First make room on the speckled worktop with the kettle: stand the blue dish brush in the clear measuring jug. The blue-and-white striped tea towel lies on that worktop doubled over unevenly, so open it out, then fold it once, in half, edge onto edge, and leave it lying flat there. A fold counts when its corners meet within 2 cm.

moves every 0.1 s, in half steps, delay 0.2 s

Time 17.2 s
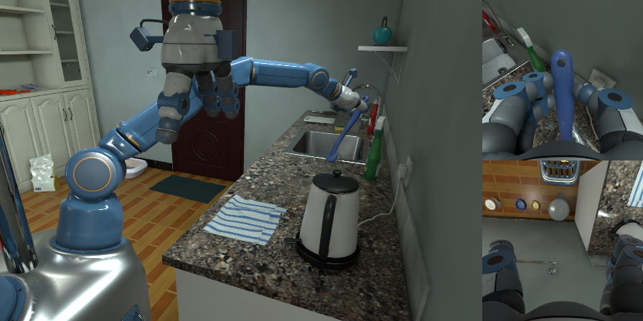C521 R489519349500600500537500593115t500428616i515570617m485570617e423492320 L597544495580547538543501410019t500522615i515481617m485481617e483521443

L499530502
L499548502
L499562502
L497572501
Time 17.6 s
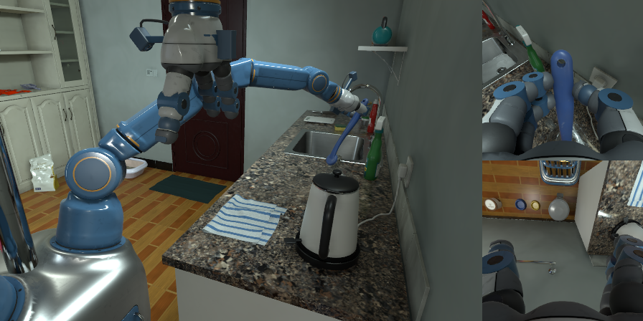C521 R489519349500600500537500593115t500428616i515570617m485570617e423492320 L597547494580547538543501410019t500522615i515481617m485481617e483521443

L498578499
L498580499
L500576500t500487493i500512493
L499570502
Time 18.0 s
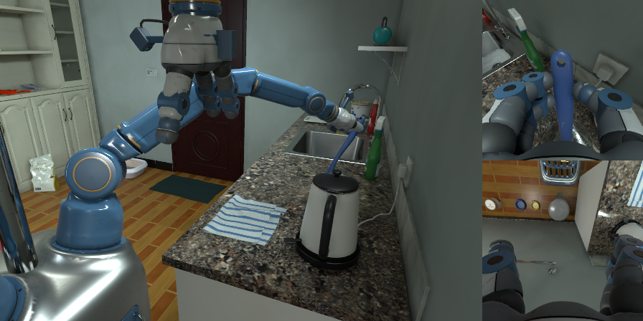C521 R489519349500600500537500593115t500428616i515570617m485570617e423492320 L597563495580547538543501410019t500522615i515481617m485481617e484523443

L497562501
L498554499
L498538499
L498526499
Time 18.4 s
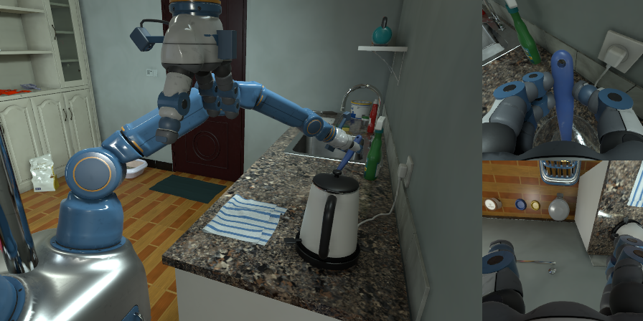C521 R489519349500600500537500593115t500428616i515570617m485570617e423492320 L597577495580547538543501410019t500522615i515481617m485481617e488528443

L499516502
L499510502
hold
hold
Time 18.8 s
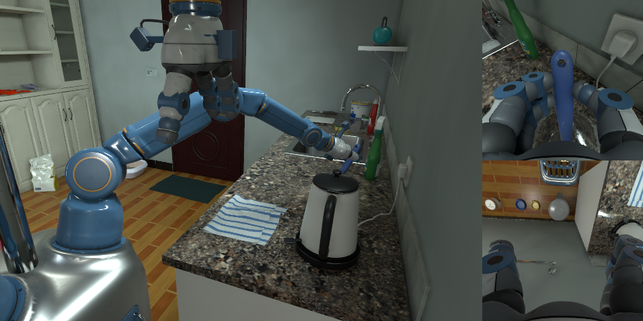C521 R489519349500600500537500593115t500428616i515570617m485570617e423492320 L597586495580547538543501410019t500522615i515481617m485481617e489530443

L498500499
hold
Lt500490495i500509496m500509495
Lt500497499i500503499m500503499
Lt500501500i500499500m500499500
Lt500501500m500499500
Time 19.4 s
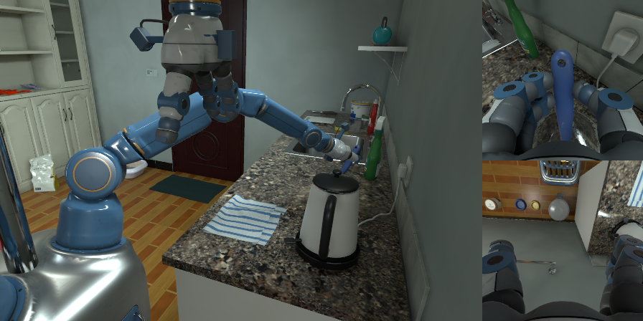C521 R489519349500600500537500593115t500428616i515570617m485570617e423492320 L597586495580547538543501410019t500522615i515481617m485481617e489531443

Lt500502500i500498500m500498500
Lt500502500i500498500m500498500
Lt500506500i500493500m500493500
Lt500506500i500493500
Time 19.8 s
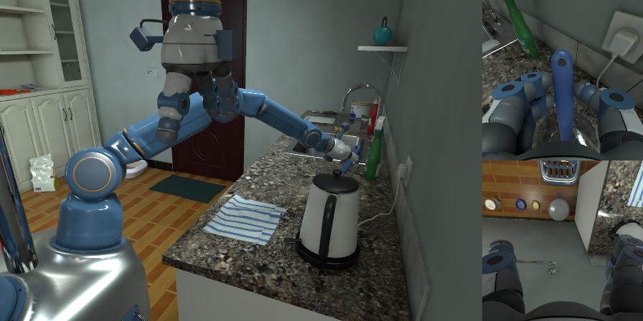C521 R489519349500600500537500593115t500428616i515570617m485570617e423492320 L597586495580547538543501410024t500525616i515479617m485479618e489531443

Lt500504500
hold
Lm500498500
hold
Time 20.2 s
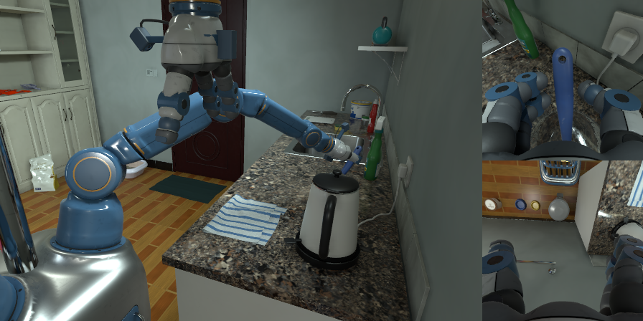C521 R489519349500600500537500593115t500428616i515570617m485570617e423492320 L597586495580547538543501410035t500530616i515473617m485473618e489531443

Li500499500
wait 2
L493494496t500505500i500494500m500494500
L482488491t500511500i500489500m500489500
L468478486t500516500i500484500m500484500
L456470480501502503500t500519500i500481500m500481500
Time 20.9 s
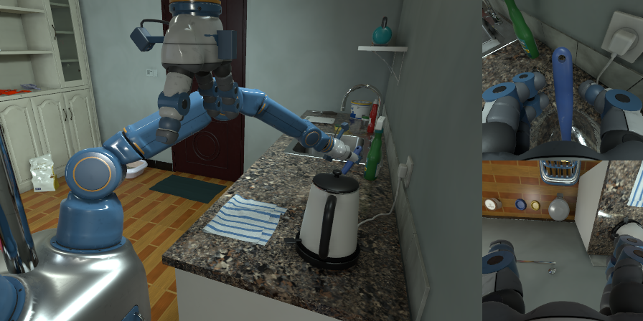C521 R489519349500600500537500593115t500428616i515570617m485570617e423492320 L596586494580547538543501410037t500531616i515471617m485471618e489530443

L441472477500502507500t500520500i500480500m500480500
L430478475498504513500t500520500i500480500m500479500
L425492476500508522500t500519500i500480500m500481500
L422506480501510527500t500516500i500484500m500484500
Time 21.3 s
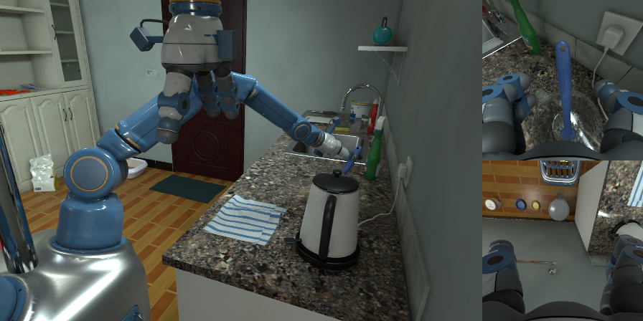C521 R489519349500600500537500593115t500428616i515570617m485570617e423492320 L585580490578550537542502409080t500552616i515450618m485450618e483518439

L422516480501512532500
L422520480500516533500i500494499m500494499
L421524481500516533500t500502499m500497499e448474531
L422526484501518532500
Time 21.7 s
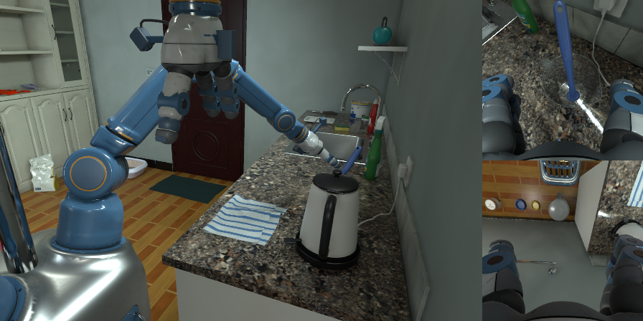C521 R489519349500600500537500593115t500428616i515570617m485570617e423492320 L568582485570565531533510406115t500570616i515432618m485431618e472507440

L425528484501518532500
L426532482501520532500
L428534481501520532500
L432534483499520531500
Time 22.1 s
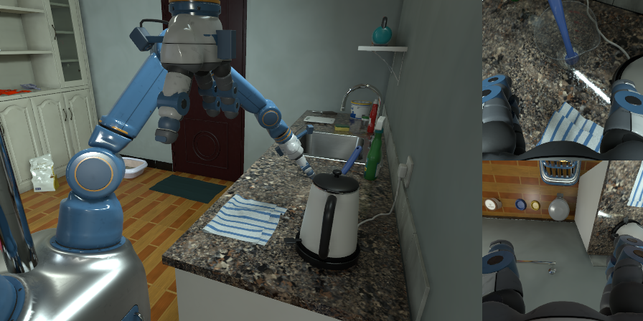C521 R489519349500600500537500593115t500428616i515570617m485570617e423492320 L552588481556579523517517403115t500571616i515430618m485430618e462502445

L433536485496520531500
L433538485496520531500
L435538483497520529500
L436540484497522529500
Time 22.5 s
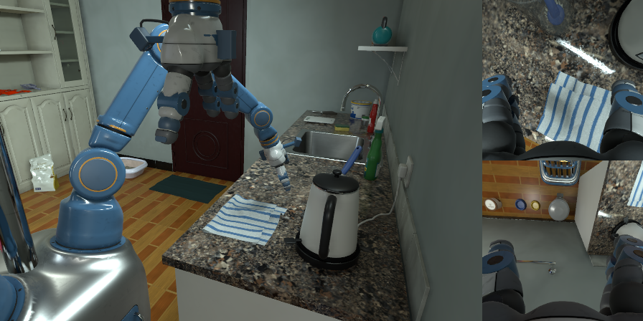C521 R489519349500600500537500593115t500428616i515570617m485570617e423492320 L537596477540591515498517402115t500571616i515430617m485430618e457501448

L438540485496522528500
L440542486493520529500
L441544487493518529500
L446548488494518527500
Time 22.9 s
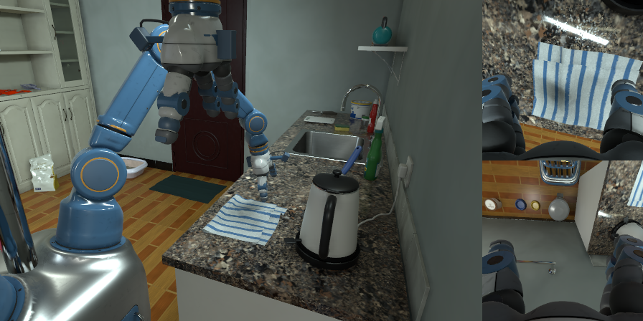C521 R489519349500600500537500593115t500428616i515570617m485570617e423492320 L523604474521597508478512403115t500571616i515430617m485430618e456501449

L454552489494516523500
L467558492493512517500
L479560496496508509500
L489556498499504504500
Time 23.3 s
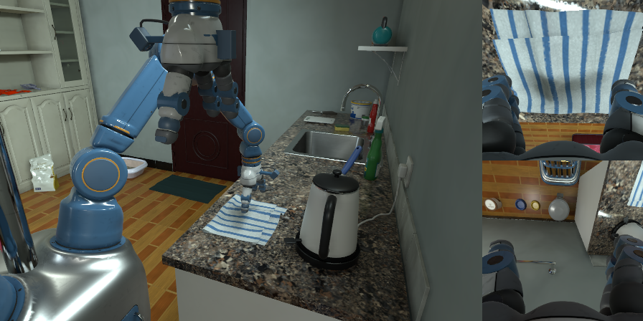C521 R489519349500600500537500593115t500428616i515570617m485570617e423492320 L512615471503600501465502406115t500571616i515430617m485430618e459505452

L496546499
L500534500
L500520500
L500512500
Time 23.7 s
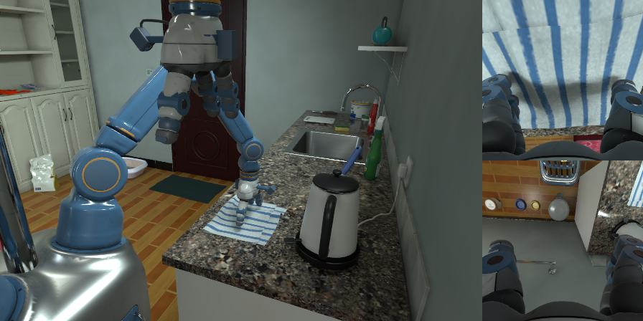C521 R489519349500600500537500593115t500428616i515570617m485570617e423492320 L510627471500600500462500408115t500571616i515430617m485430618e465511455

hold
hold
hold
hold
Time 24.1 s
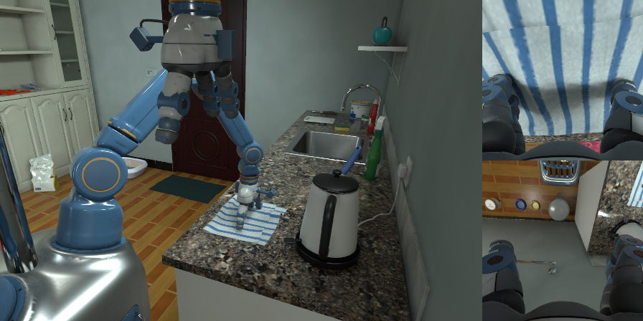C521 R489519349500600500537500593115t500428616i515570617m485570617e423492320 L510629471500600500462500407115t500571616i515430617m485430618e467513455

hold
L500502500
L500504500
L498506499500496500500
L498506496500490500500
L497506493500484500500
L495506489499478502500
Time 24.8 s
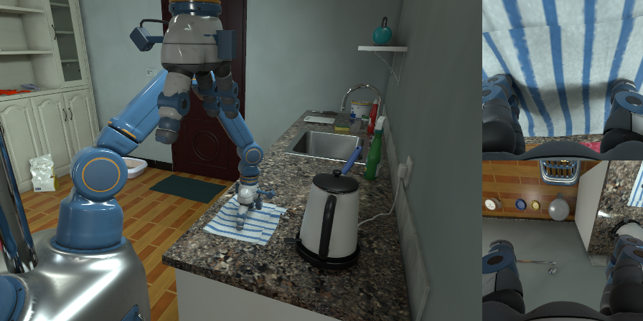C521 R489519349500600500537500593115t500428616i515570617m485570617e423492320 L510630471500600500463500407115t500571616i515430617m485430617e467513455

L493506486499470502500
L492506483500466500500
L489506481500464500500m499502501
L488506478500464500500
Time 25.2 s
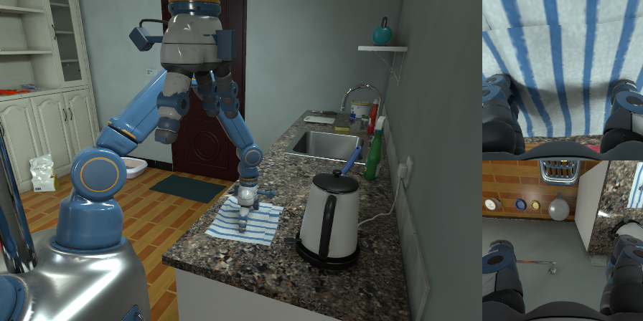C521 R489519349500600500537500593115t500428616i515570617m485570617e423492320 L510630469500600500479500402115t500572615i516428617m485428617e468512454

L488506475499464502500m499503501
L488506471499464502500i499502501
L487506470500464500500
L484506466500464500500
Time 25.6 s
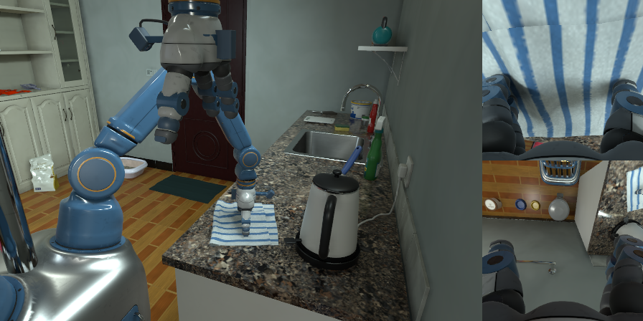C521 R489519349500600500537500593115t500428616i515570617m485570617e423492320 L508630464500600500505500400115t500572615i516428617m485428617e469511450

L484506466499464502500t500498501i499503502m499503502
L484506463499464502500
L482506462499464502500t500497501m499504502
L482506462499464502500t500497501
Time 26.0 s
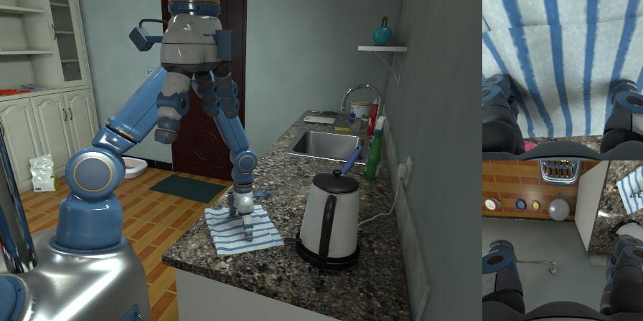C521 R489519349500600500537500593115t500428616i515570617m485570617e423492320 L505630458500600500531500405115t500572615i515428617m485428617e470508445

L482506459500464500500t500496502i499504502
L481506456500464500500t500496501
L481506456499464502500t500495502
L479506455499464502500t500494502i499503501
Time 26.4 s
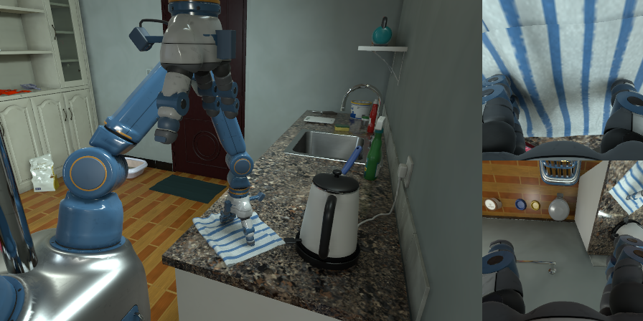C521 R489519349500600500537500593115t500428616i515570617m485570617e423492320 L502630451500600500552500414115t500571616i515428617m485429617e470506440

L479506452499464502500t500494503
L479506452499464502500t500494503
L479506452499464502500i499502500
L477506451501466503500m500501500
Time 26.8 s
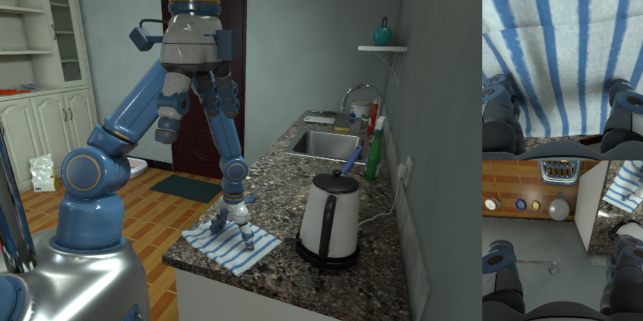C521 R489519349500600500537500593115t500428616i515570617m485570617e423492320 L498630440500600500575500434114t500567617i515430618m485430618e471504433

L479506455501470503500t500496501
L482506462501474503500
L486506471501480503500i500499500
L489506481501488503500m500499500
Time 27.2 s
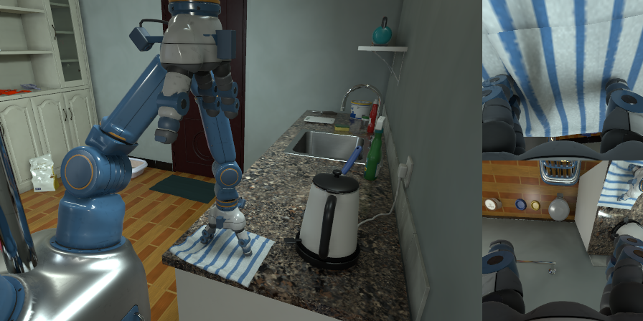C521 R489519349500600500537500593115t500428616i515570617m485570617e423492320 L494630431501600499589499455111t500565619i515432618m485431618e471502426

Li500499500
Li500499500
hold
hold
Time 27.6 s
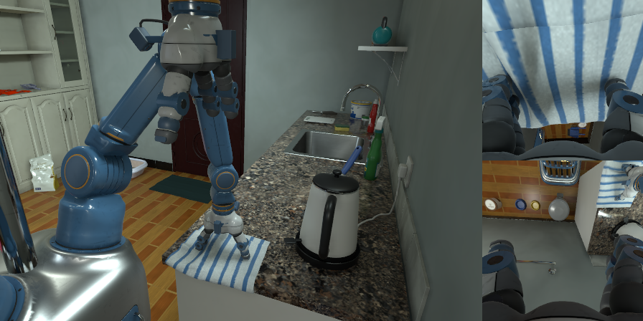C521 R489519349500600500537500593115t500428616i515570617m485570617e423492320 L493630426501600499593499464111t500564619i515430618m485430618e471501422

hold
L498496499501500503500
L497492501
L501486510503502502500t500502500m500500499
L506480521504504501500t500508498m500499500
L510478535506506499500t500509497
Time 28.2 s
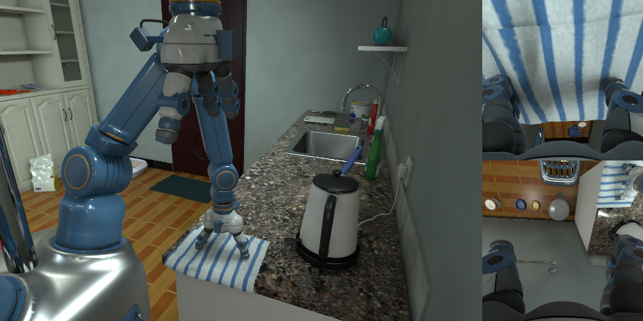C521 R489519349500600500537500593115t500428616i515570617m485570617e423492320 L492629426501600499593499464110t500562619i515429618m485430618e470500422

L513482549508508498500t500507497
L518488560510508499500m500501500
L521492567511510498500
L518494563511510498500
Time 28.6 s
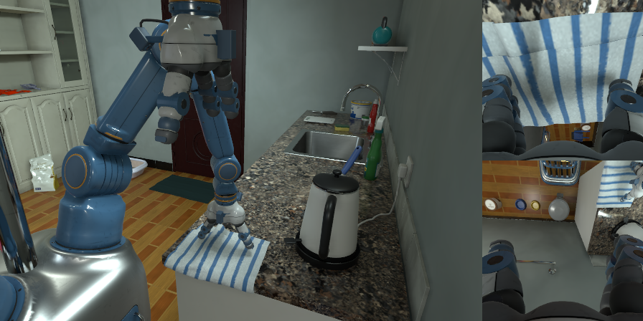C521 R489519349500600500537500593115t500428616i515570617m485570617e423492320 L494625434501600504592500460115t500570617i515429618m485428617e467498422

L515496553508508498500
L509496537506506499500
L506498523504502498500
L502498511
